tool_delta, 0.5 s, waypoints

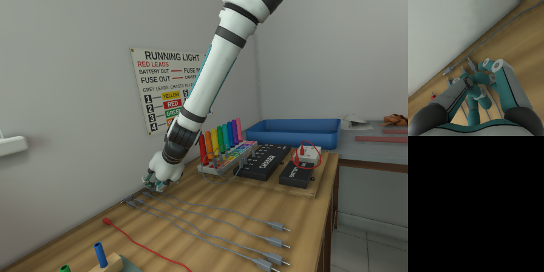R -191 285 581, -51 73 45, 56 68 -47, 20, tips 0 29 97, 20 -7 147, 11 -8 119, 1 -12 115, -20 -6 147. Base. Camera 319, -3 24 97, 99 13 0

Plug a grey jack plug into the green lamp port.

R499500509501500500501t500499503i500500500m495499498r509498488l500501499 B500500500
